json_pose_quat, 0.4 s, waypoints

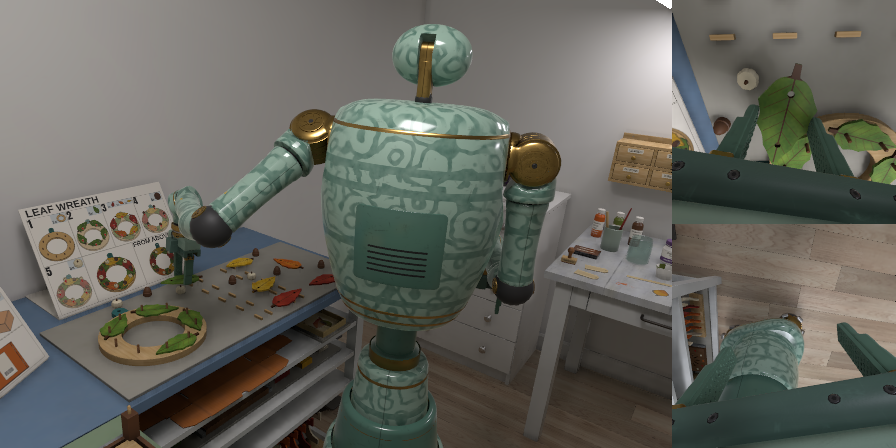R 362 -196 789, 0 0 -100, 0 -100 0, 110. L 47 603 886, -8 3 -100, -60 -80 2, 54. Base. Camera -1131 -106 1530, 92 22 -33, 25 -97 6
{"right": {"position": [0.362, -0.196, 0.789], "rotation": [0.000, -1.000, 0.000, 0.000], "gripper": 0.110}, "left": {"position": [0.047, 0.603, 0.886], "rotation": [0.004, -0.948, 0.315, 0.045], "gripper": 0.054}, "base": [0.000, 0.000, 0.000]}

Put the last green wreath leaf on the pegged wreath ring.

{"left": {"position": [-0.080, 0.595, 0.886], "rotation": [-0.005, -0.849, 0.528, 0.028], "gripper": 0.044}}
